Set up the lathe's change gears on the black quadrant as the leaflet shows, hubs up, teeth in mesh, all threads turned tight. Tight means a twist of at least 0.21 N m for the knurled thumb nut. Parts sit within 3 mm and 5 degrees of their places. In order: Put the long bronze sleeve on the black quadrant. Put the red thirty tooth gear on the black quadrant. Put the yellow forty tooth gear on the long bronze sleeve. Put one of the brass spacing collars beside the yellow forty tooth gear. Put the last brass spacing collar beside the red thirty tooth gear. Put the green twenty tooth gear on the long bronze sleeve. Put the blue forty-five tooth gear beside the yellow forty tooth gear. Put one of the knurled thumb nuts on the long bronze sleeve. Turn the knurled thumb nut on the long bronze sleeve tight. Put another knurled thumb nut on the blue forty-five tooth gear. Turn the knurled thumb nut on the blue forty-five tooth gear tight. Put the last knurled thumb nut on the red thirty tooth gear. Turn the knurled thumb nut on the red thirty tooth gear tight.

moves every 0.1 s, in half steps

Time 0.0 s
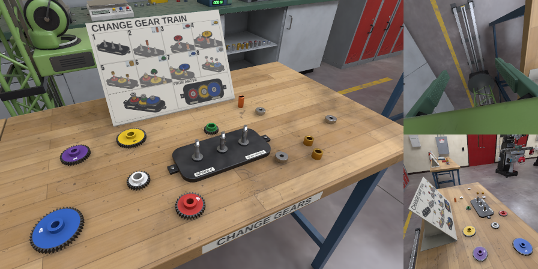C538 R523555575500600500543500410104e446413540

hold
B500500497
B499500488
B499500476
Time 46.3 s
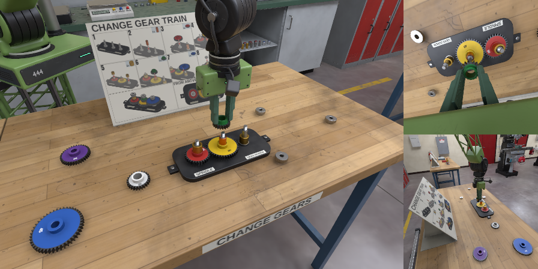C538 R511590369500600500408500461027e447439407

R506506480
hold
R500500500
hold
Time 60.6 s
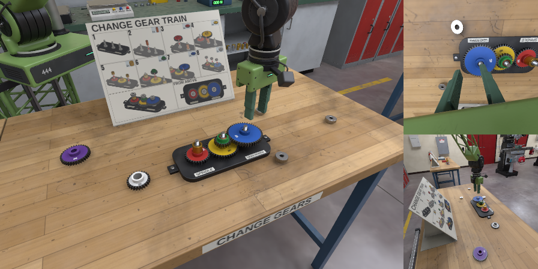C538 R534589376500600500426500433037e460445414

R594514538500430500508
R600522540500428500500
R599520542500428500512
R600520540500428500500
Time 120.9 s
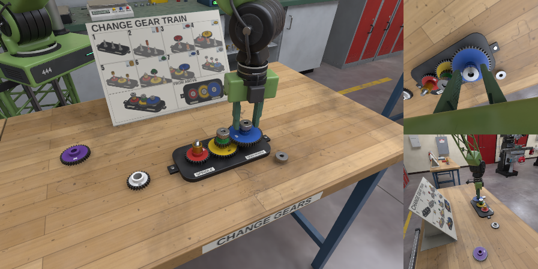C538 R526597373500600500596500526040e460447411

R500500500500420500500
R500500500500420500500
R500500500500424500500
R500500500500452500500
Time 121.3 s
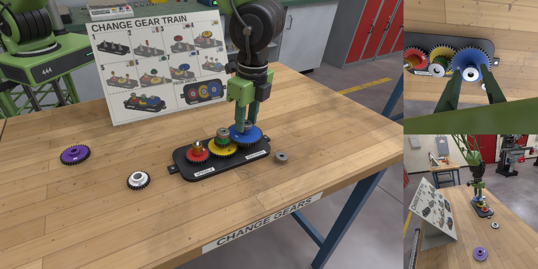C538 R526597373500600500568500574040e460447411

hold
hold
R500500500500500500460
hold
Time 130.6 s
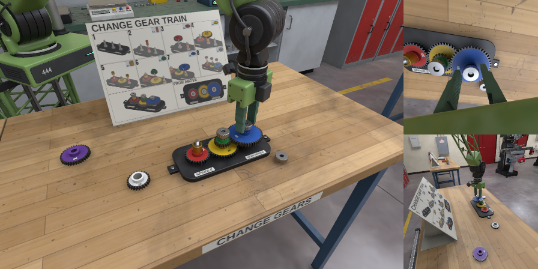C538 R526597372500600500566500575040e460447411

hold
R500500500500500500460
hold
hold
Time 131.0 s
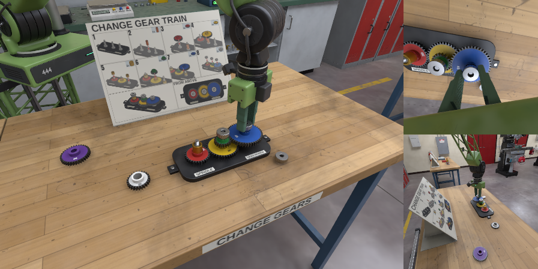C538 R526597372500600500565500576030e460447411

hold
hold
hold
R500500500500534500500
R500500500500568500500
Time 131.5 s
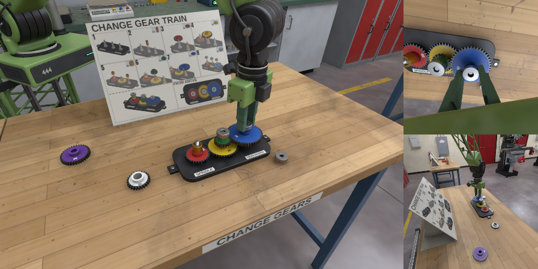C538 R526597372500600500572500569030e460447411

R500500500500580500500
R500500500500582500500
R500500500500582500500
R500500500500580500500
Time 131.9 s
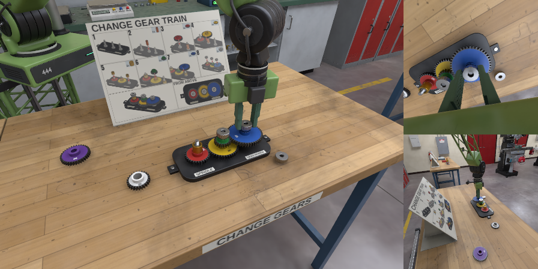C538 R527597372500600500599500516030e460447411

R500500500500580500500
R500500500500580500500
R500500500500582500500
R500500500500582500500
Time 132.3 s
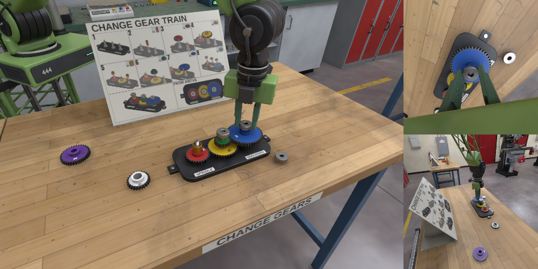C538 R527597372500600500590500457030e460447411

R500500500500580500500
R500500500500580500500
R500500500500580500500
R500500500500582500500
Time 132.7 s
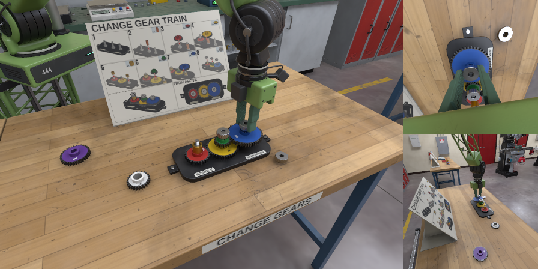C538 R527597372500600500556500417030e460447411

R500500500500582500500
R500500500500580500500
R500500500500580500500
R500500500500580500500
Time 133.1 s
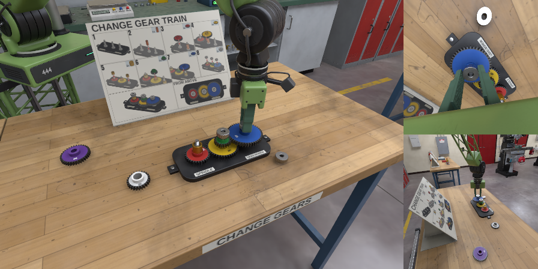C538 R527597372500600500492500400030e460447411

R500500500500582500500
R500500500500582500500
R500500500500580500500
R500500500500580500500
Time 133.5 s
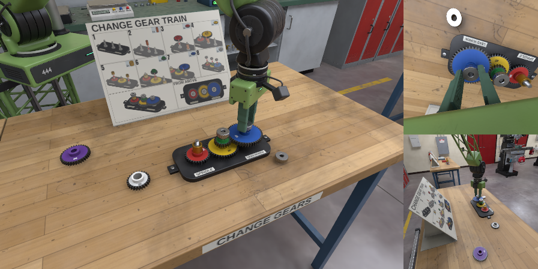C538 R527597372500600500437500422030e460447411

R500500500500580500500
R500500500500582500500
R500500500500582500500
R500500500500580500500
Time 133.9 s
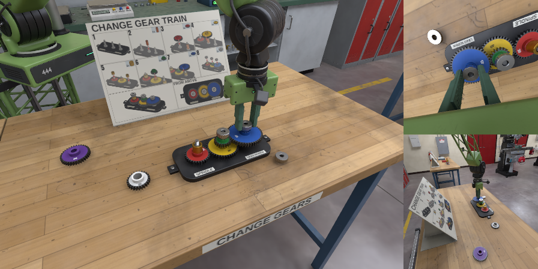C538 R527597372500600500404500472030e460447410

R500500500500580500500
R500500500500582500500
R500500500500582500500
R500500500500580500500
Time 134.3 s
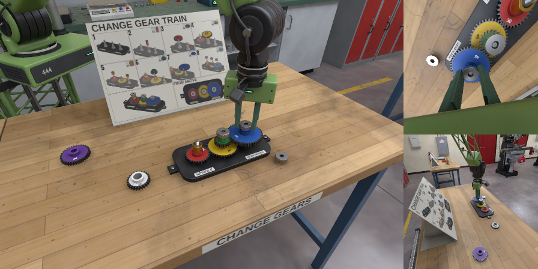C538 R527597372500600500405500532030e460447410

R500500500500580500500
R500500500500580500500
R500500500500580500500
R500500500500582500500
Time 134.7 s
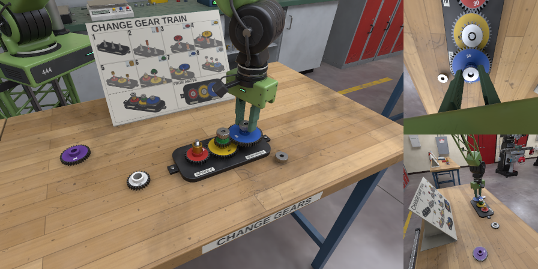C538 R526597372500600500439500580030e460447410

R500500500500582500500
R500500500500580500500
R500500500500580500500
R500500500500582500500
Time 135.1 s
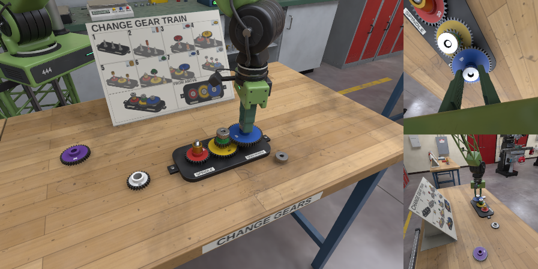C538 R526597372500600500496500600030e460447410

R500500500500576500510
R500500500500546500500
R500500500500516500500
hold
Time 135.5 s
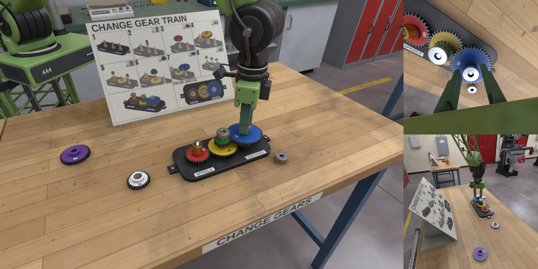C538 R526597372500600500531500595040e460447410

hold
R500500500500500500500
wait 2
R500500500500466500500
R500500500500432500500
R500500500500420500500
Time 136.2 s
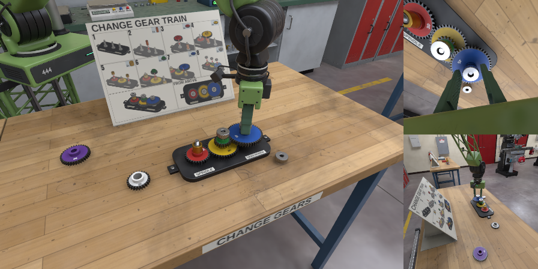C538 R526597372500600500508500600040e460447410

R500500500500420500500
R500500500500420500500
R500500500500420500500
R500500500500420500500
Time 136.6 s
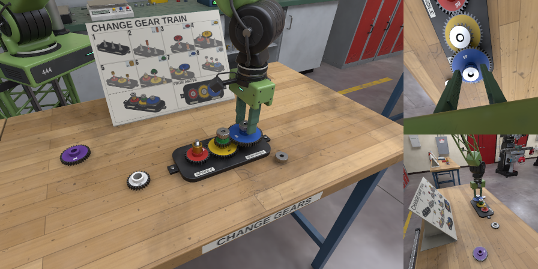C538 R527597372500600500450500587040e460447411

R500500500500418500500
R500500500500418500500
R500500500500420500500
R500500500500420500500
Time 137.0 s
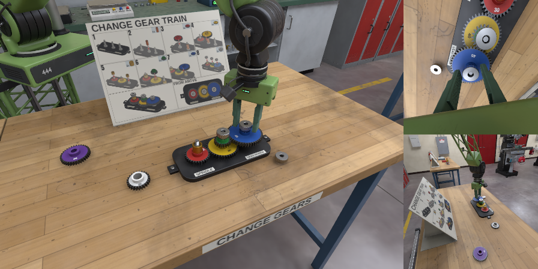C538 R527597372500600500413500549040e460447411

R500500500500420500500
R500500500500420500500
R500500500500420500500
R500500500500418500500
